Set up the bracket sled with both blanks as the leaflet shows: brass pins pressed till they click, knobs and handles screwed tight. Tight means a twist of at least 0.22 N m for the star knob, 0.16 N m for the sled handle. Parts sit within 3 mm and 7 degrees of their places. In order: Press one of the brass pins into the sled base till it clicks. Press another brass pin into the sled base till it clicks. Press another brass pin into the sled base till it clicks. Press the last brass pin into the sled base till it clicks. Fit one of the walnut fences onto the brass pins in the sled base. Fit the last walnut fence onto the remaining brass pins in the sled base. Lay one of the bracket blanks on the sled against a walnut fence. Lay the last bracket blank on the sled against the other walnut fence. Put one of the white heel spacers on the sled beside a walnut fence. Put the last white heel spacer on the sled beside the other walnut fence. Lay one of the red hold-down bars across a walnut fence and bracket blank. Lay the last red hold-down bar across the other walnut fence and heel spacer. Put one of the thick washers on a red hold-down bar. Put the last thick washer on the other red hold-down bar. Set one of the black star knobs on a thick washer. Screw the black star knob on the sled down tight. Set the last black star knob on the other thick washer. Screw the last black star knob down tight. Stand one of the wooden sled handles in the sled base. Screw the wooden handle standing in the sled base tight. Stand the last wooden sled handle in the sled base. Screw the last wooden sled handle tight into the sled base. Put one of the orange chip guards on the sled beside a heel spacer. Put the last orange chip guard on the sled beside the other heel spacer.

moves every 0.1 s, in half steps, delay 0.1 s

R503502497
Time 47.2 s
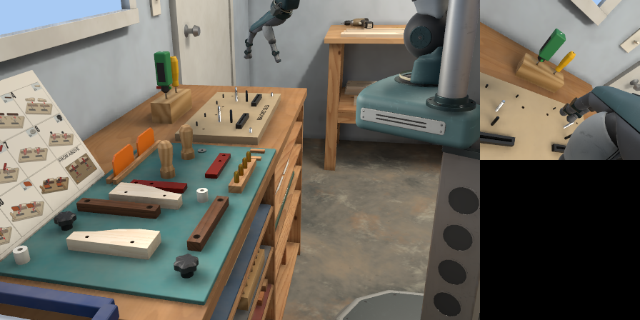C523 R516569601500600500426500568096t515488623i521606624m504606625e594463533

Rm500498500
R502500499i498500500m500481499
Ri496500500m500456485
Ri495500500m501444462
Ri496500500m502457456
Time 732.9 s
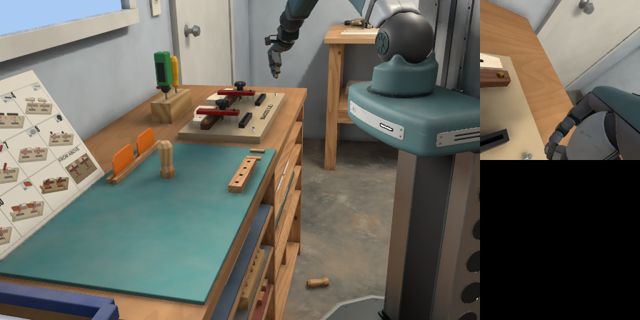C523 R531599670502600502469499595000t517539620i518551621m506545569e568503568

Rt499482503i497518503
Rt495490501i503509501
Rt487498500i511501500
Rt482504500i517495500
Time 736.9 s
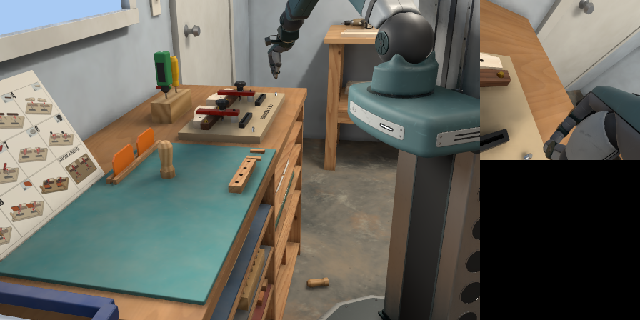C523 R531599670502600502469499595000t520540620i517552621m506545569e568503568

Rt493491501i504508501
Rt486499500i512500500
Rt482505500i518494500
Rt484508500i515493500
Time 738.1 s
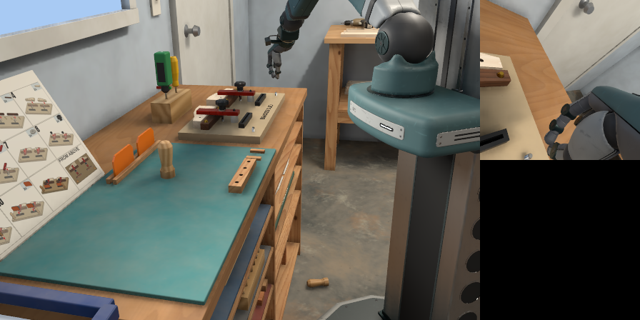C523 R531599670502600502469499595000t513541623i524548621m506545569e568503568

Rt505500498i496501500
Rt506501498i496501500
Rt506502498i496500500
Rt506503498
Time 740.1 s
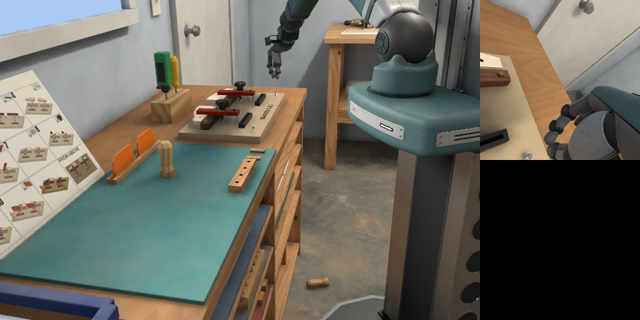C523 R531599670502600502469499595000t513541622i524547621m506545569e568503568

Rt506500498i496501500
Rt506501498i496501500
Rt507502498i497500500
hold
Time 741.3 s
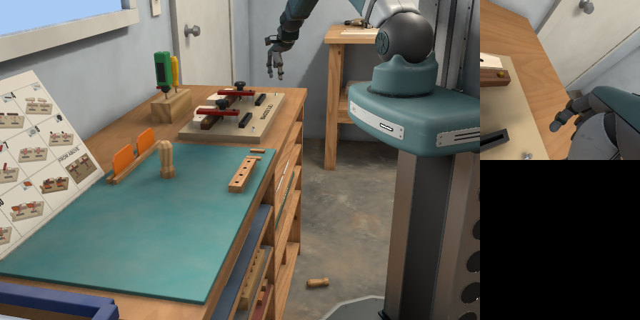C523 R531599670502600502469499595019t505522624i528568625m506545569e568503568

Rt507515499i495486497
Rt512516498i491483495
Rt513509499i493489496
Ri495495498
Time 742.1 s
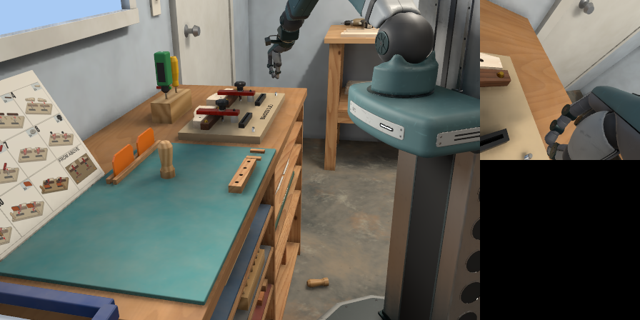C523 R531599670502600502469499595000t513541622i523548621m506545569e568503568

Rt506501498i496501500
Rt507502498i496500500
hold
Rt501485503i496516504
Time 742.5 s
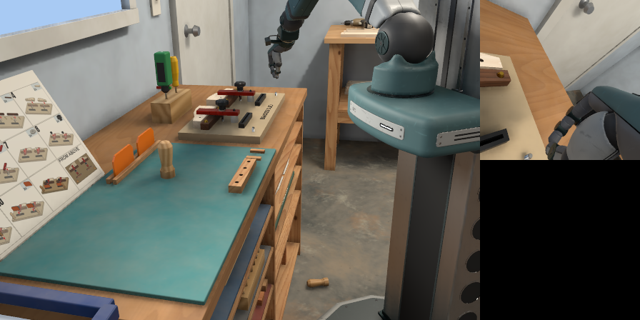C523 R531599670502600502469499595000t517539621i519551621m506545569e568503568

Rt500482503i497519504
Rt499482503i497518503
Rt495490501i503509501
Rt487498500i511501500
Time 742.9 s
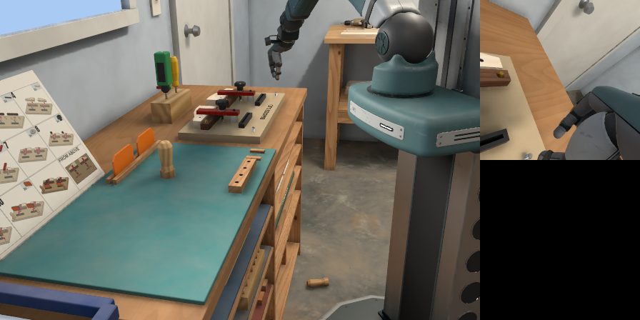C523 R531599670502600502469499595017t518524623i515568625m507545569e568503568

Rt481504500i517495500
Rt482508500i515492500
Rt492510500i508491500
Rt503513499i498487498
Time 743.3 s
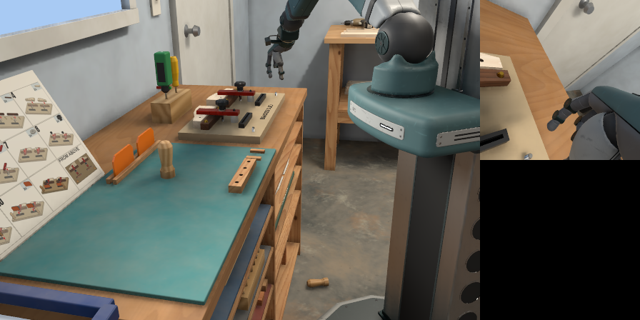C523 R531599670502600502469499595019t504523624i528568625m506545569e568503568

Rt511516499i492484496
Rt515511500i492487496
Rt511506499
Ri497498498
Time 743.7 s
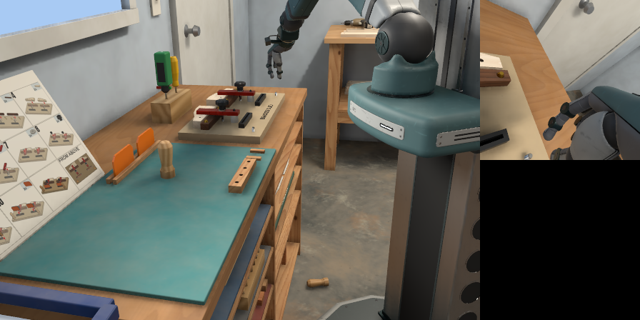C523 R531599670502600502469499595000t507540623i526550622m506545569e568503568

Rt504500498i498500499
Rt504500498i497501499
Rt505500498i497501500
Rt506501498i496501500
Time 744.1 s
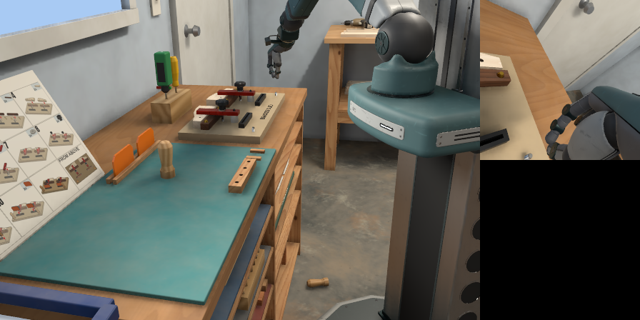C523 R531599670502600502469499595000t514541622i523549621m506545569e568503568

Rt506501498i496500500
Rt506502498
Rt501485503i495515504
Rt500483503i496517504
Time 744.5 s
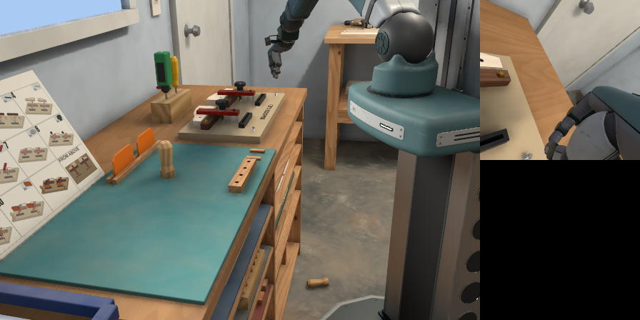C523 R531599670502600502469499595000t518539620i518551621m506545569e568503568

Rt500482503i497518503
Rt498490501i501510501
Rt491496500i508504500
Rt483502500i515497500
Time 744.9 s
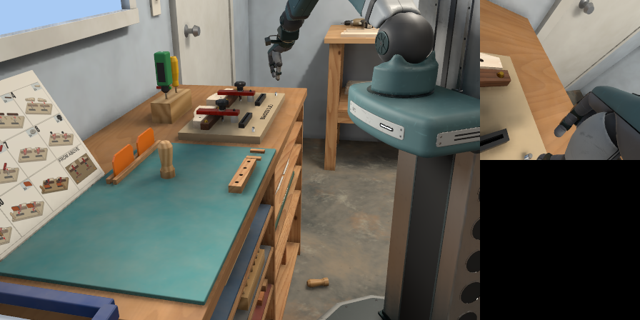C523 R531599670502600502469499595021t518522624i515570625m507545569e568503568

Rt481507500i517492500
Rt487509500i511491500
Rt499512500i502489499
Rt508515499i493485497
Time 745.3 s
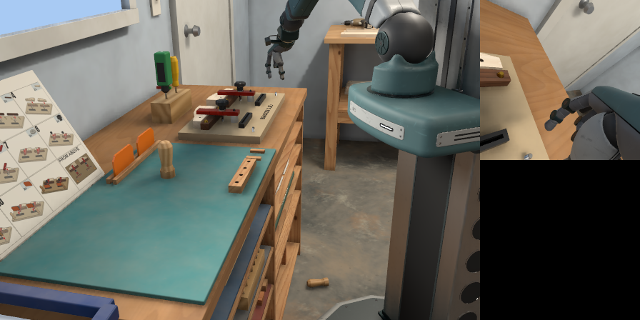C523 R531599670502600502469499595014t499526624i533564625m506545569e568503568

Rt513516498i491484495
Rt512508499i493490496
Rt508503499
Rt505499499i498501499
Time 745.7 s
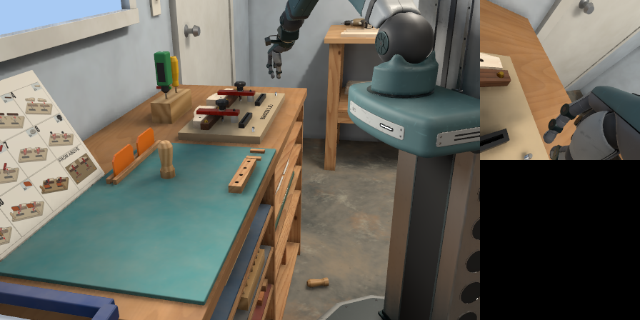C523 R531599670502600502469499595000t510542623i525547621m506545569e568503568

Rt504499499i498502500
Rt505500498i497502499
Rt506500498i496501500
Rt506501498i496501500
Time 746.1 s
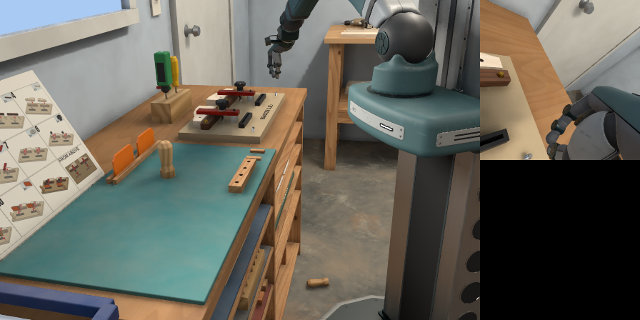C523 R531599670502600502469499595000t514541621i522549620m506545569e568503568

Rt507502498i497500500
Ri498499500
Rt501484503i496516504
Rt500481503i497519504
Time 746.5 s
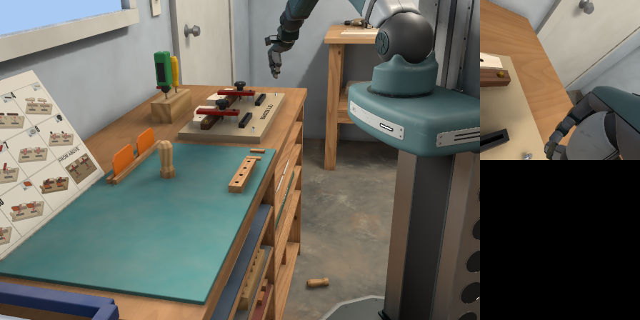C523 R531599670502600502469499595000t519540620i518552621m506545569e568503568

Rt498482503
Rt493491501i504508501
Rt486499500i512500500
Rt481505500i517494500
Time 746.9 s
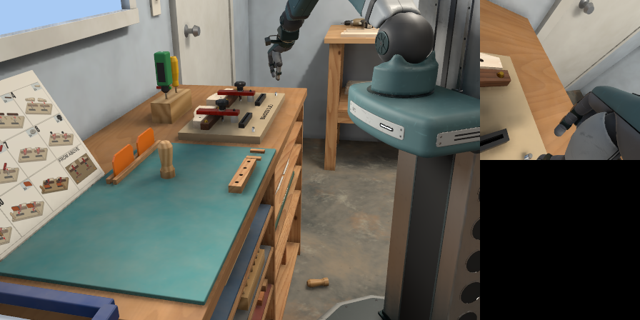C523 R531599670502600502469499595021t517521623i516570625m506545569e568503568

Rt483508500i514493500
Rt494510500i506491499
Rt505514500i497487498
Rt512517498i491483495
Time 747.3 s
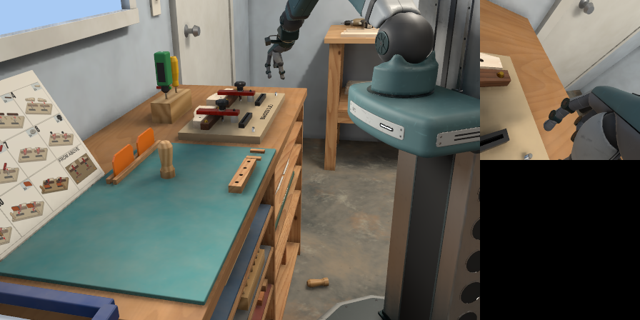C523 R531599670502600502469499595014t498526624i533564625m506545569e568503568

Rt514510499i492488496
hold
hold
Rt502499500i499501500
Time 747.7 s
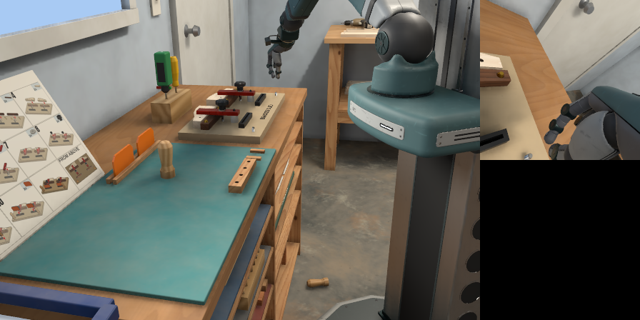C523 R531599670502600502469499595000t512542623i524548621m506545569e568503568

Rt502499499
Rt503500499i499501500
Rt503500499i498501500
Rt503500499
hold
Rt493486502i502515504
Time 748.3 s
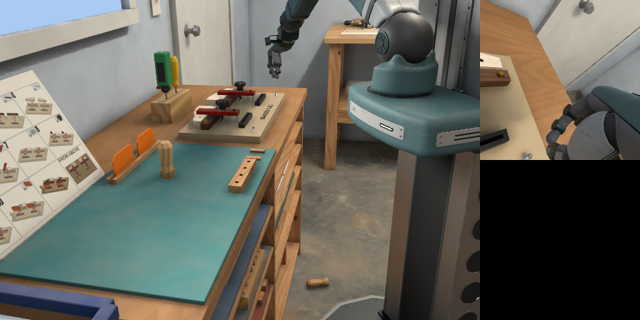C523 R531599670502600502469499595000t514540622i522550621m506545569e568503568

Rt492483502i504517504
Rt491484502i504517504
Rt494492500i504508501
Rt493499500i505501500
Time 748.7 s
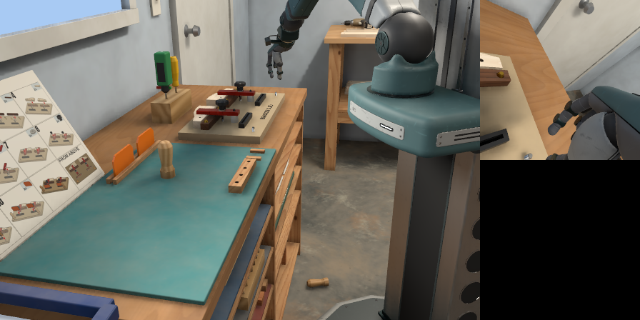C523 R531599670502600502469499595014t507526623i525565625m506545569e568503568

Rt492503500i507496500
Rt492505500i506495500
Rt497507500i503494500
Rt504510500i497490498
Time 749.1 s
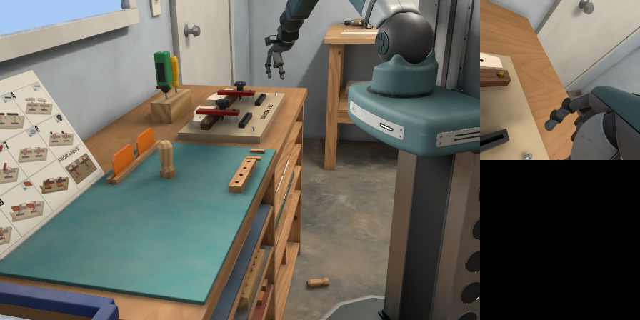C523 R531599670502600502469499595014t498526623i533565625m506545569e568503568

Rt511515499i492485496
Rt513515498i491484495
Rt511507499i494491497
Rt507501500i498497499
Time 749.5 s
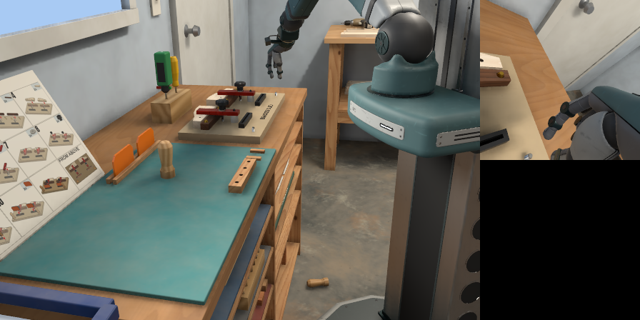C523 R531599670502600502469499595000t506540623i527550622m506545569e568503568

Ri500501500
Rt502498500i499502500
Rt502499500
Rt503499499
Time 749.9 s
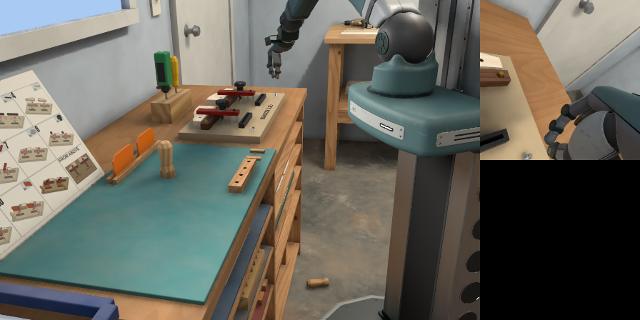C523 R531599670502600502469499595000t513541623i524548621m506545569e568503568

Ri499501500
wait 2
Rt497499500i501503501
Rt492490501i503512503
Rt489483502i506517504
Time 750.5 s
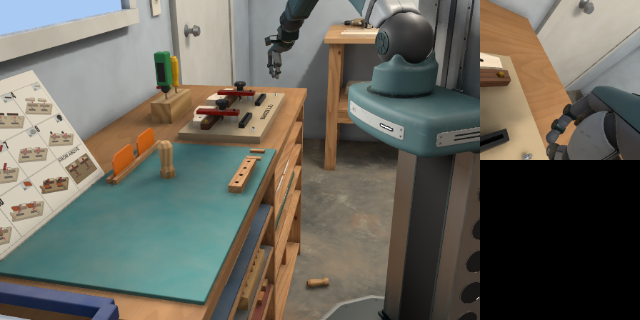C523 R531599670502600502469499595000t513540622i523551621m506545569e568503568

Rt493484501i504515503
Rt500488501i498510502
Rt507493500i492506500
Rt511496500i489504500
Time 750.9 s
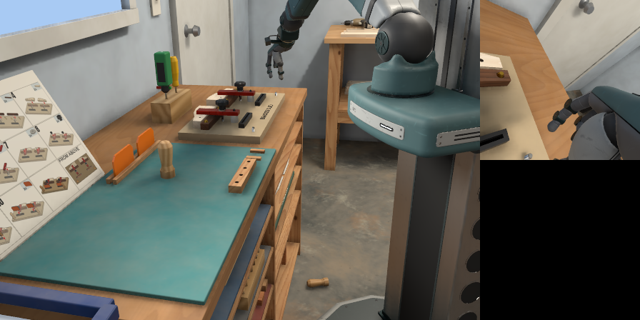C523 R531599670502600502469499595019t506523623i526568625m506545569e568503568

R515502500t499500500i501500500
Rt500501501i498501501m500499503
Rt502501501i496502500m500499505
Ri494502500
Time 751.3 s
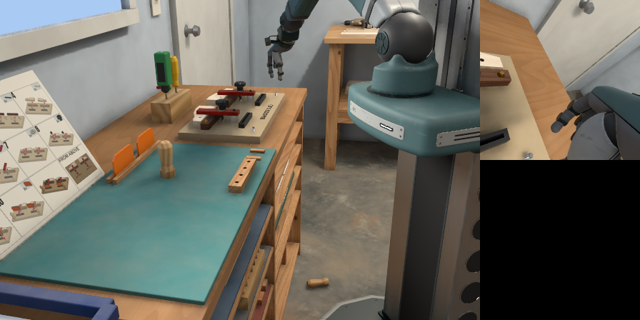C523 R531600670502600502469499595022t510521624i521571626m506544570e568503568

Rt504506500i496497500m500500503
Rt502506500
Ri499495500
Rt501505500i500494500
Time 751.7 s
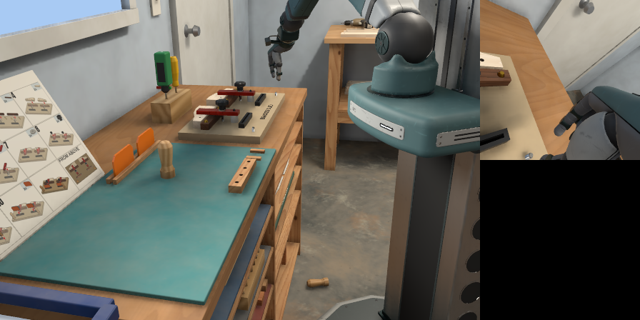C523 R531600670502600502469499595016t515526624i515569626m507544574e568503568

Rt500504500i500494500
Rt500504500i500494500
Rt500504500i501494500
Rt500504500i501494500
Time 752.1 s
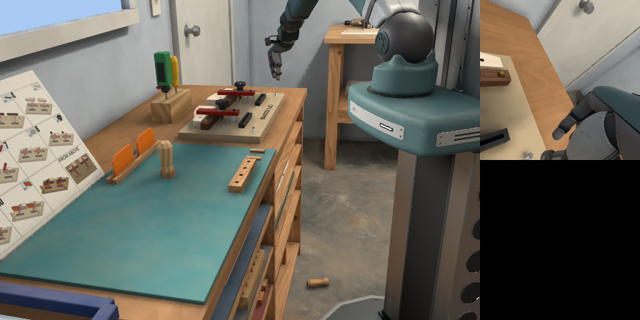C523 R531600669502600502469499595008t515530624i515563626m507544574e568503568

Rt500504500i501494500
Rt500504500i501494500
Rt500505500i501494500
Rt500505500i501494499
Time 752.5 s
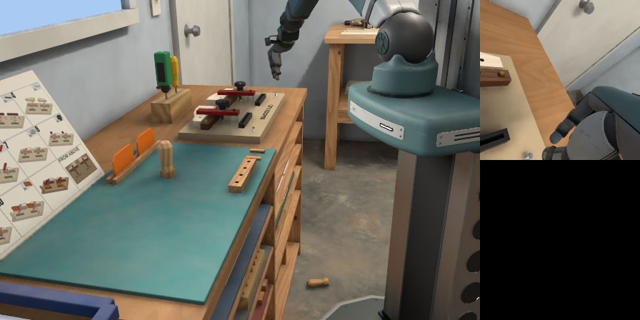C523 R531600669502600502469499595000t515535624i516556626m507544574e568503568

Rt500505500
Rt500505500i500497499
Ri500499500
Rt500505498i500495498m500500499
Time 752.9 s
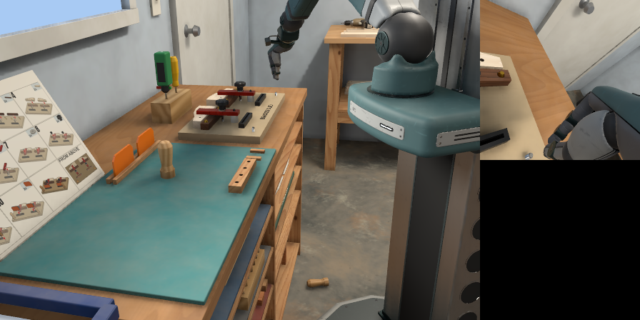C523 R531600669502600502469499595000t515539625i517552626m507544574e568503568

Rt501510496i502488496m500500497
Rt502516494i503483494
Rt502516494i503483494m500500497
Rm500500497
Rt501507498i501497499m500500497
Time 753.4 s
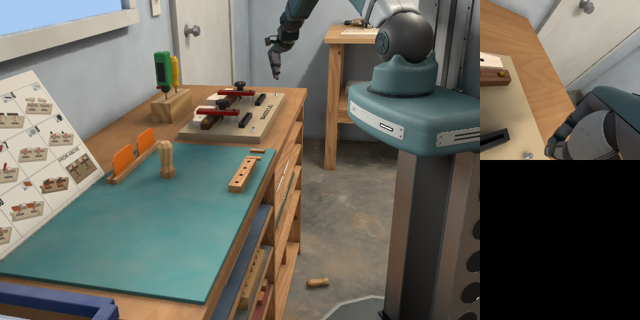C523 R531600669502600502469499595000t515540624i517549625m507544571e568503568

Rt501516495i502488495m500500497
Rt502518494i503485494m500500497
Rm500500497
Rm500500497
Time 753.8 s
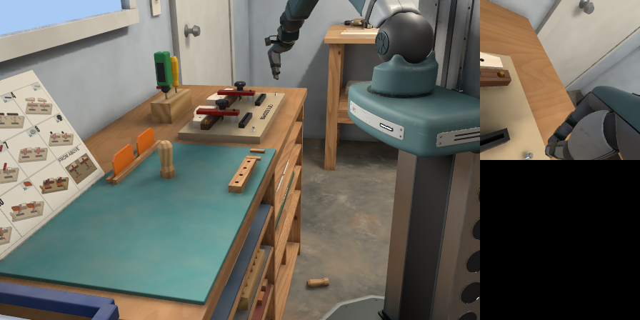C523 R531600669502600502469499595000t514542624i517551625m507544568e568503568

Rt502506499i501496499m500501498
Rt501503499i500499500m500500502
Rm500499505
Rt502511496i502492497m500499505
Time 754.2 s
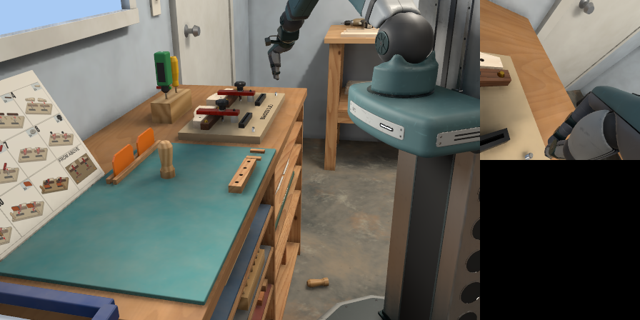C523 R531600669502600502469499595000t514540625i517551625m507544565e568503568

Rt502515495i502488495m500500501
Rt501511497i501491497m500501498
Rt501503500i499501501m500501500
Rm500500503
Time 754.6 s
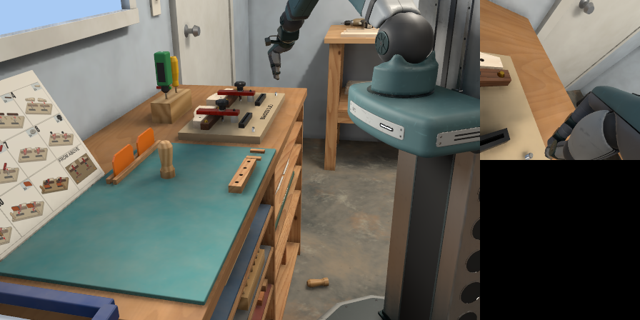C523 R531600669502600502469499595000t513540625i517549625m507544568e568503568

Rm500499505
Rt502510497i501493498m500499503
Rt502511496i501492497m500500499
Rt502509497i501493498
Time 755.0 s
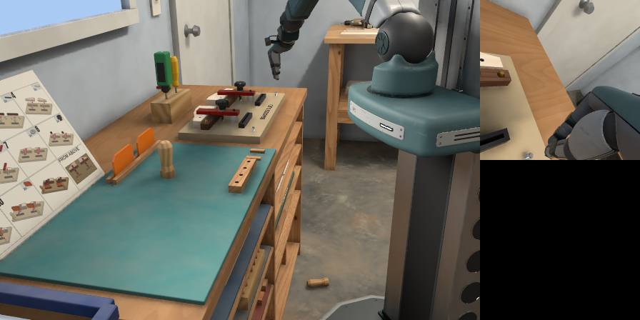C523 R531600670502600502469499595000t514541625i517551625m507543572e568503568

Rt501502499i500500501m500500499
Rm500500501
Rt503513496i502490497
Rt503519493i503482493m500500497
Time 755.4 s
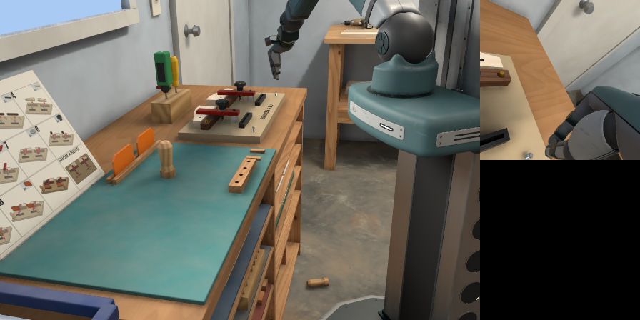C523 R531600669502600502469499595000t514540625i517552626m507543571e568503568

Rm500500497
Rt503516494i502484494m500500497
Rt502509497i500492497m500500497
Rt502503499i499499499m500500499
Rt502501500i499500500m500500502
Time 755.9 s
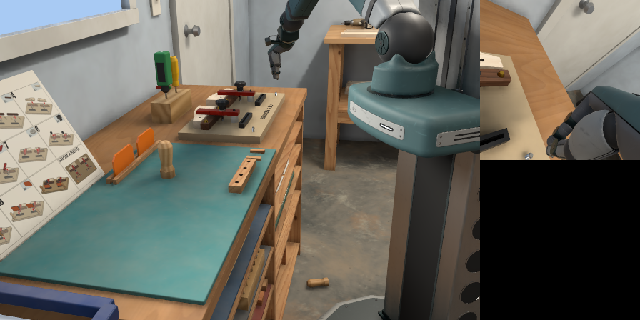C523 R531600669502600502469499595000t513541625i518550625m507544567e568503568

Rm500500505
Rm500500505
Rt503516495i502488495m500500501
Ri502487495m500500497
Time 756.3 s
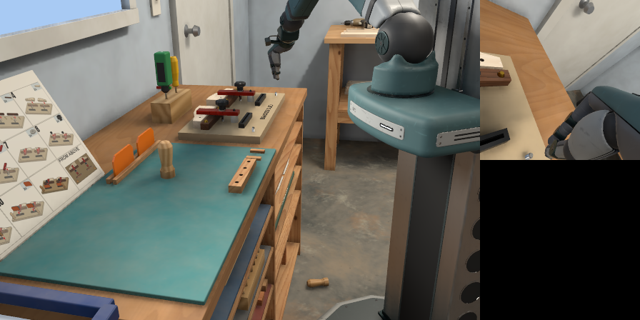C523 R531600669502600502469499595000t514540625i517552626m507543572e568503568

Ri502487495m500500497
Rt503515494i502486494m500500497
Rt503514495i502487495m500500497
Rm500500497
Rt504515494i503485494m500500497
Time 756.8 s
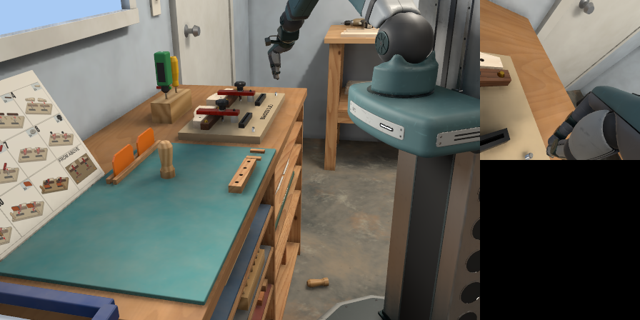C523 R531600669502600502469499595000t513542625i517551625m507544568e568503568

Rt504514495i503486495m500501498
Ri502486495
Ri499487495
Rt502502500i497499500m500500502
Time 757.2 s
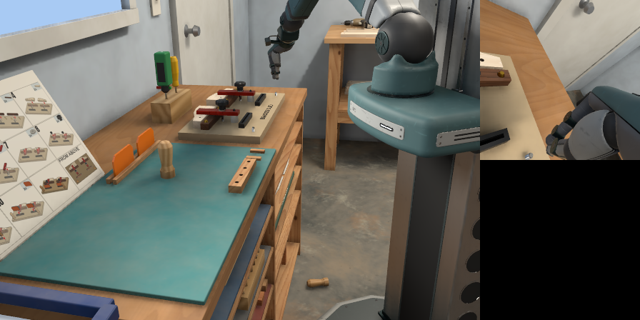C523 R531600669502600502469499595000t514543624i520550625m507544565e568503568

Rt502501500i499501500m500499505
Rm500499506
Rm500500506
Rm500500504
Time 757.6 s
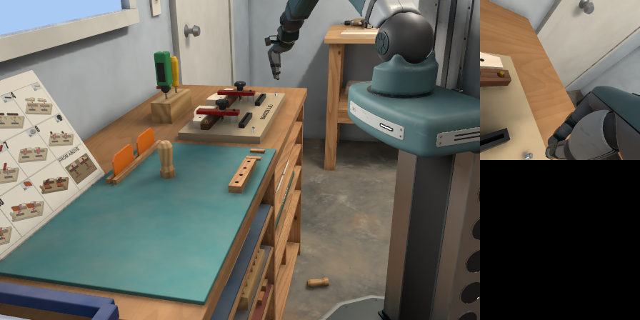C523 R531600669502600502469499595000t513540625i517550625m507544568e568503568

Rm500500503
hold
hold
Rm500500501
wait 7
Ri500501500
hold
Rt502503499
hold
Rt503504499i500501500
hold
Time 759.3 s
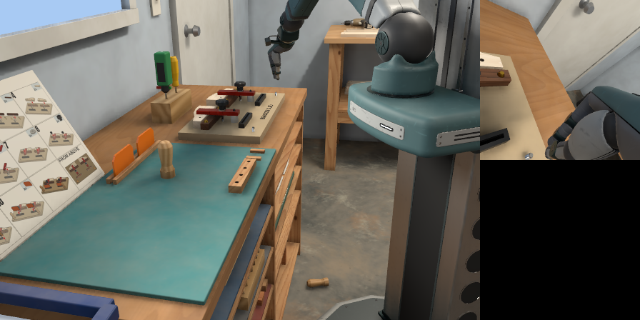C523 R531600670502600502469499595000t513539625i517550625m507543574e568503568

Rt502504499
hold
hold
hold
hold
hold
hold
hold
hold
hold
hold
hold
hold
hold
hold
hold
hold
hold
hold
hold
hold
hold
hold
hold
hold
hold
Rt502503499
hold
hold
hold
hold
Rt502504499
hold
hold
hold
hold
hold
hold
hold
hold
hold
hold
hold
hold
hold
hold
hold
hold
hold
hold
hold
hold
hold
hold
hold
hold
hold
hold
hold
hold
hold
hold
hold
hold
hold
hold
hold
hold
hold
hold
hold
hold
Ri500501500
Rt502505499
Rt502504499
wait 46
Rt502503499i500502500
hold
Rt502504499
Rt502505499i499500500
hold
Rt502505499
Rt503516495i502488495m500500497
Rt503517494i502486494
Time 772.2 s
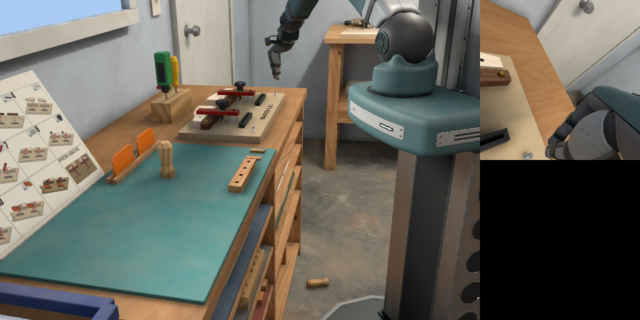C523 R531600670502600502469499595000t513540625i517551625m507543574e568503568

Rt503518494i503485494m500500497
Rt504518493i503484493m500500497
Rm500500497
Rt504515495i501486494m500500497
Ri501485494m500500497
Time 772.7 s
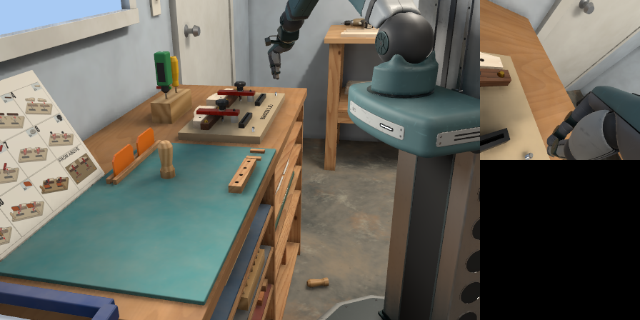C523 R531600670502600502469499595000t512543624i518550625m507543569e568503568

Rt505516494m500500497
Rt504513495i500487495m500500497
Rt503498501i494503501m500501500
Rm500500503
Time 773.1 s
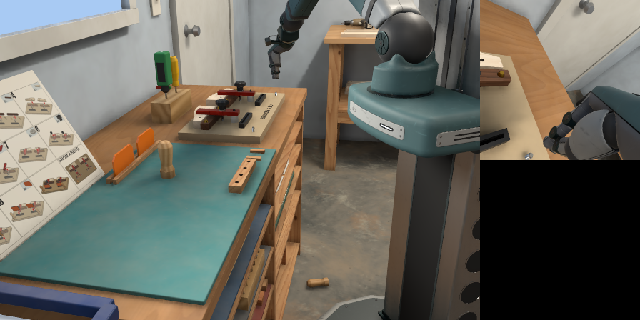C523 R531600670502600502469499595000t512548623i523545624m507544566e568503568

Rt506496502m500500506
Rm500499506
Rm500500505
hold
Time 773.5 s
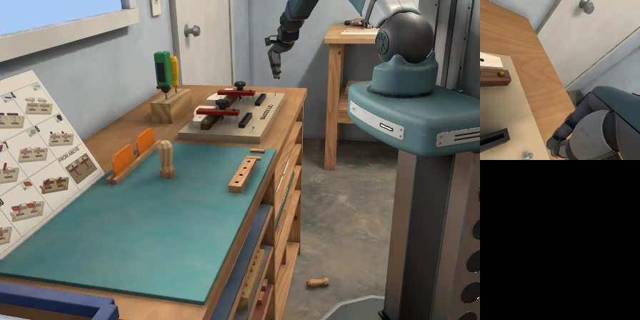C523 R531600670502600502469499595000t508545623i518546624m507543571e568503568

hold
hold
Rm500500501
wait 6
Rt507498501i500505502
Rt506498501
Rt506497501
Rt506500500i501501501m500500499
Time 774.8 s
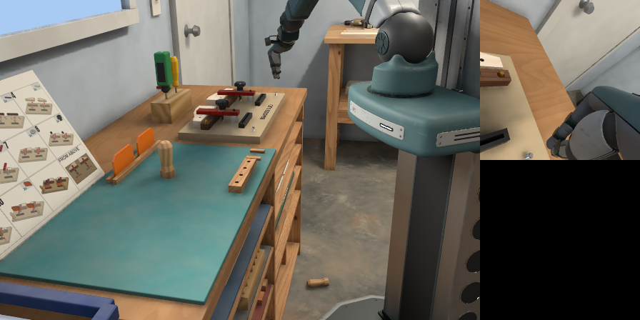C523 R531600670502600502469499595000t508545623i518547624m507544574e568503568

Rm500500497
Rt505501500
Rt506496502i499505502
Rt505497502m500500501
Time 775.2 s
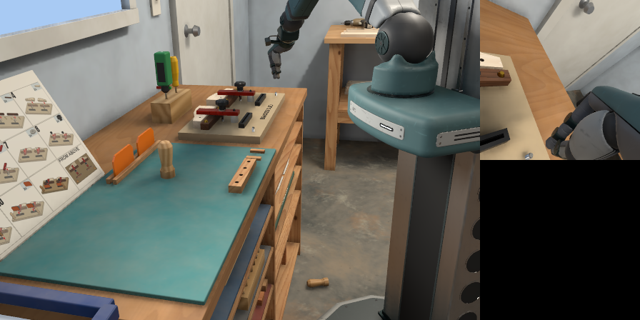C523 R531600670502600502469499595000t509546622i519546624m507544572e568503568

hold
Rt507514495i501488494m500500499
Rt508514495i501487494m500500497
hold
